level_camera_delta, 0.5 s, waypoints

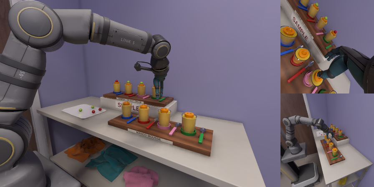R 80 129 553, 1 100 -1, 29 0 96, 47, tips 13 9 105, 20 69 106, 6 69 106. Base. Camera 283, 0 21 98, 100 0 0

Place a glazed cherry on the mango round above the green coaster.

R327523617500432502501t500499500i500500500m500500500 B500500500
